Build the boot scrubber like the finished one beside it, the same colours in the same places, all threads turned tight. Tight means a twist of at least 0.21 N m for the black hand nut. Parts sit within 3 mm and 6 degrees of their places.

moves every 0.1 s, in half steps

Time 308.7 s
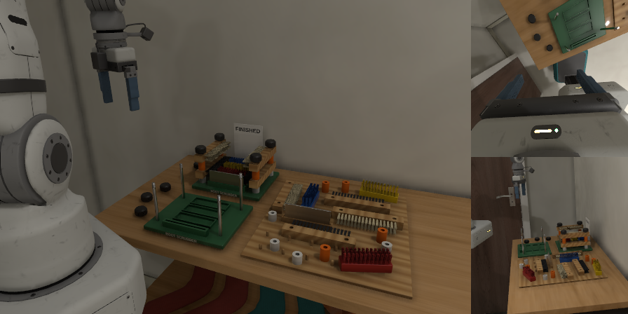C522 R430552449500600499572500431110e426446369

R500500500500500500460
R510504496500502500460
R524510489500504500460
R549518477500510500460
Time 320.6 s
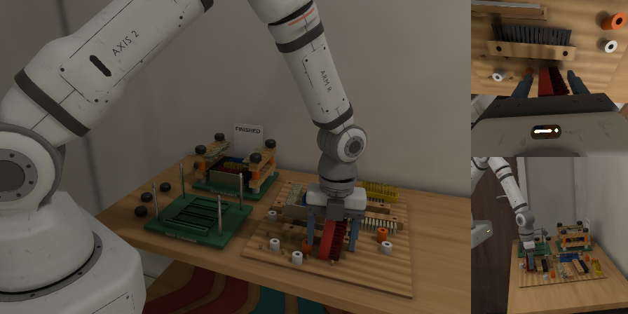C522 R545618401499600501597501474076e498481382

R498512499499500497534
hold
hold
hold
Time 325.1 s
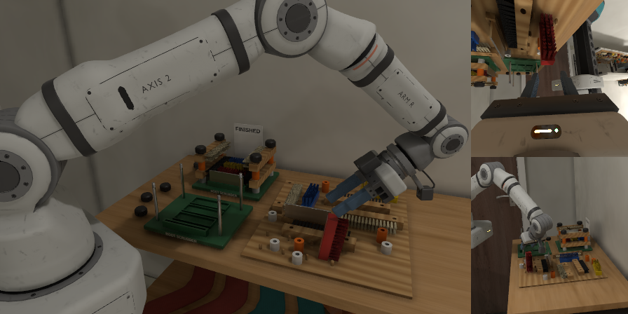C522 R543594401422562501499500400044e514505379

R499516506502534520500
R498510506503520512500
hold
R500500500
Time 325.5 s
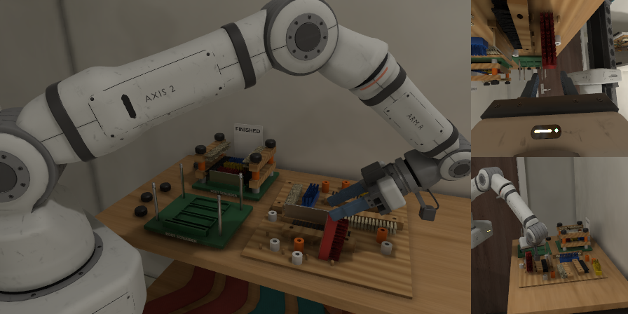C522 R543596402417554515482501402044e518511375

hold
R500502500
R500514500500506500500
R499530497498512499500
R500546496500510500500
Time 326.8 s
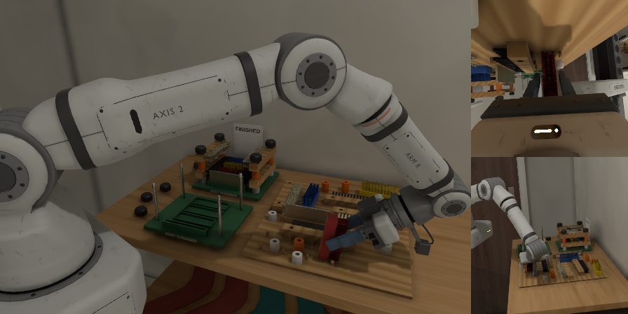C522 R543614401418554519477500403034e521522375

R500498500500500500466
hold
hold
hold
hold
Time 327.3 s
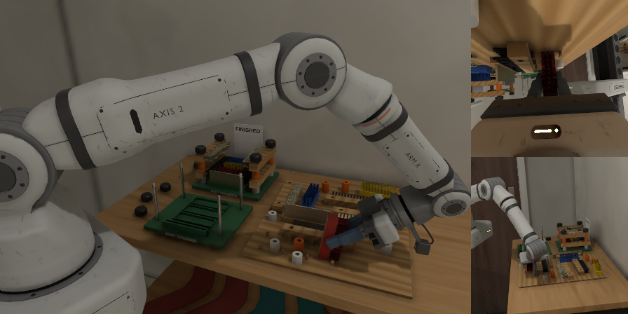C522 R543614401418554519477500403027e521522375

R498480499
R498458499501500498500
R501444498499502493500
R503442499497504486500
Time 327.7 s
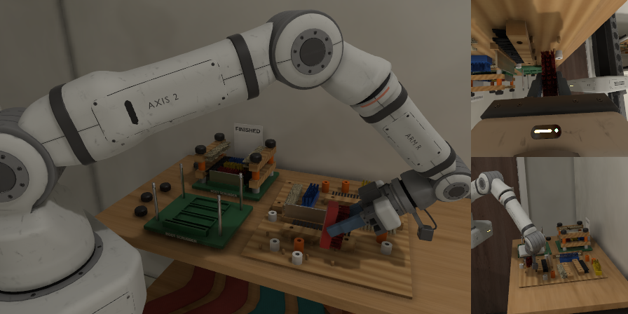C522 R543605401420557520476500403027e519515374

R506448501492510473500
R509456499488514458500
R514458497483516449500
R520456493480518446500
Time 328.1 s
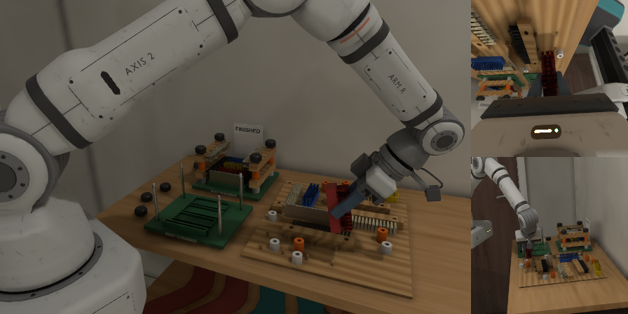C522 R546595401445581520466500406027e509493373

R531464487478518445500
R540480482475518446500
R543512481473518447500
R540538482471518446500
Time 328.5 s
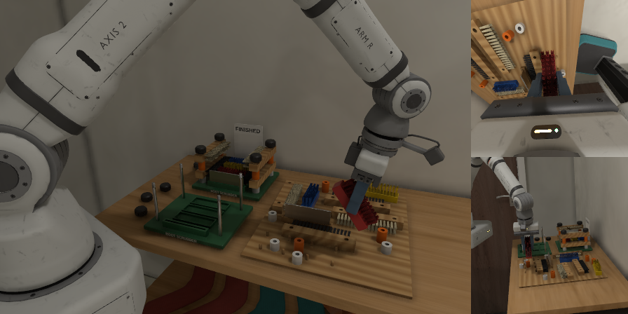C522 R554595397484598508453499412027e496476373

R533552484470518448500
R526552485469518450500
R519542491474514459500
R513532495480510470500
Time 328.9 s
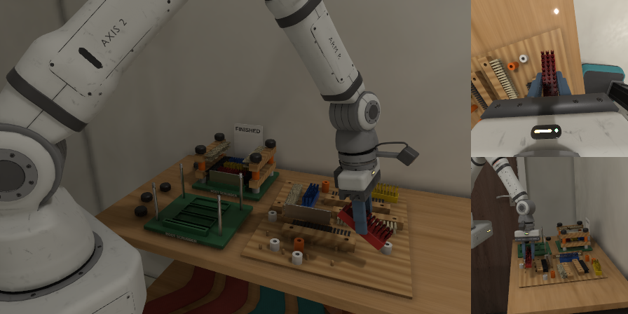C522 R559604395518598488443500418027e493475379

R509528493482510475500
R508526492482510477500
R507524494482510477500
R505522493482510477500
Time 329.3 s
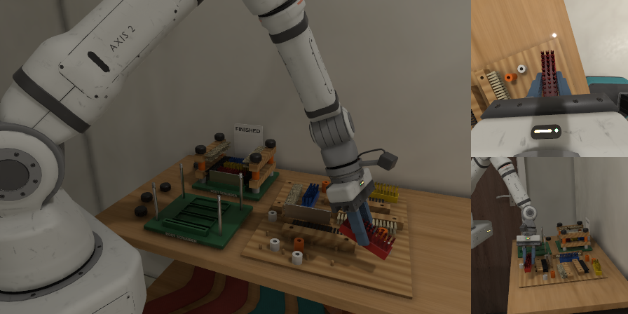C522 R561610393533591473437500422027e494479385

R507522494482508477500
R507522494479508478500
R505526493480510476500
R505530493482510477500
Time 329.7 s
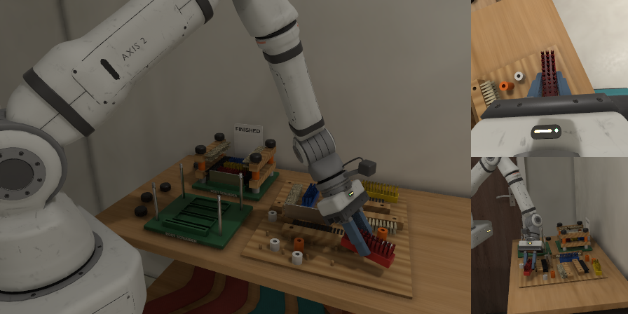C522 R562615392545579458432500426027e496486393

R503532497487506486500
R502530501
R500518500
hold
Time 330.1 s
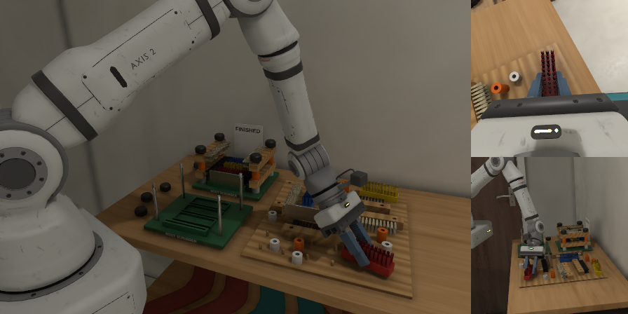C522 R563621392548575454431500427027e499493398

hold
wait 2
R499506497
R499512497
R500514500
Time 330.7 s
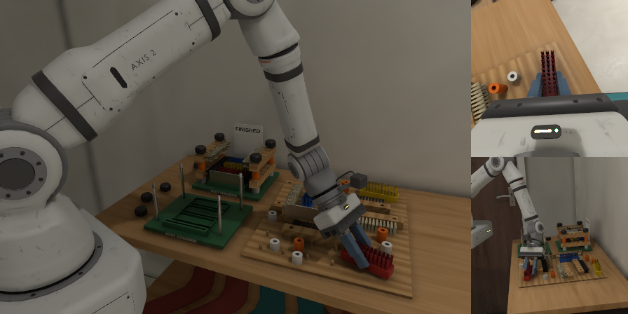C522 R562622392548575454431500427027e500493398

R500512500
hold
R500506500
hold
hold
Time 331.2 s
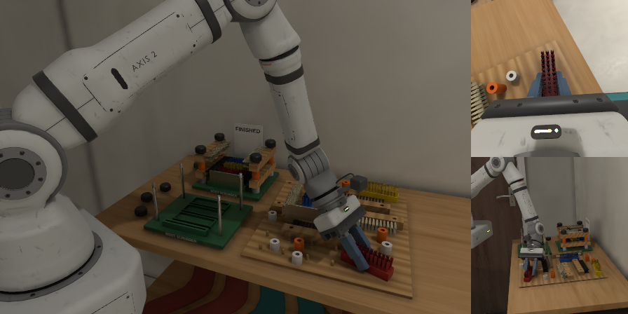C522 R562623392547575454431499427027e500494398

R500506500501500498517
R500504500
hold
hold
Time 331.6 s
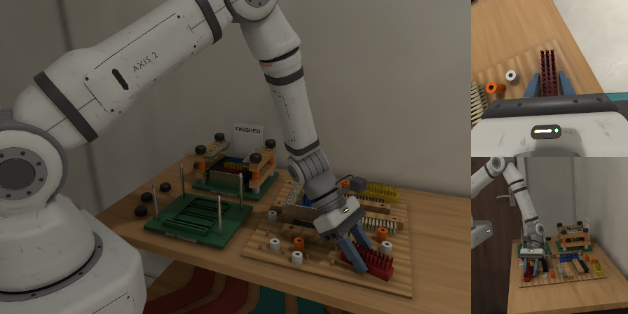C522 R562623392548575455431500427042e500495398

hold
hold
hold
hold
R500482500
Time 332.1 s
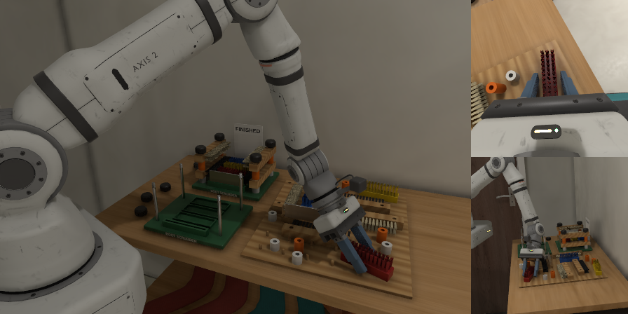C522 R562623392548575455431500427044e500495398

R500462500
R498444499502500501500
R498440499503500503500
R497458501512500514500
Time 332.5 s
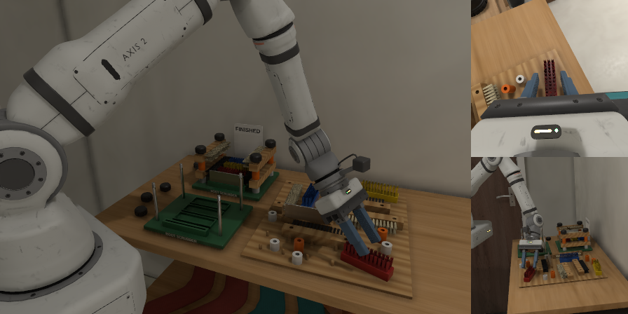C522 R562613392547576456431500427044e496486395

R497480501522500525500
R499490502530500532500
R500492500533500534496
R500492500535500535500
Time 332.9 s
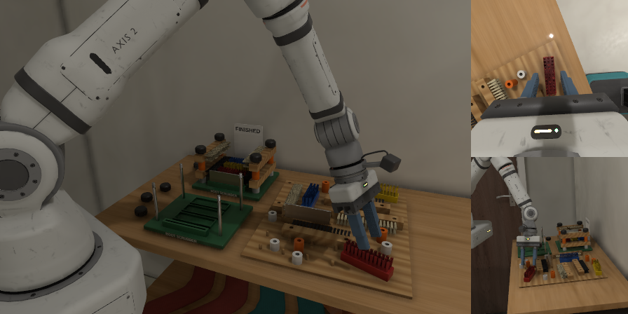C522 R562609392526593475431500428044e495480385

R501494498534500536500
R502500501533500534500
R498508504531500530500
R496508505521498522500
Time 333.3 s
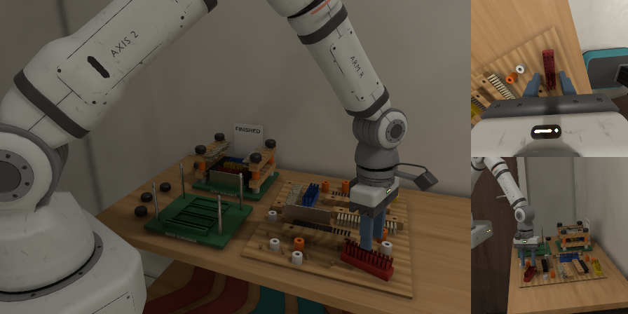C522 R562610392502600497431500428040e500481376

hold
R497500501504500502500
hold
hold
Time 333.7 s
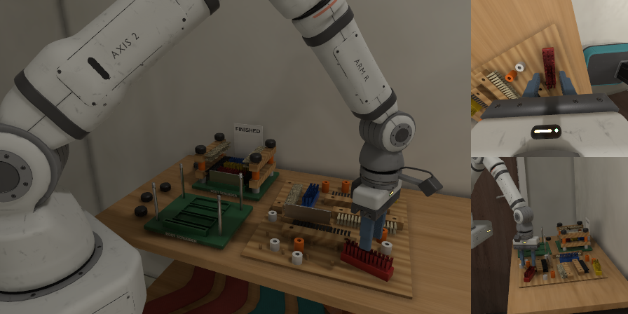C522 R562610392500600500431500428040e501482375

R500502500
R497512501
R497526501499502502500
R497536501
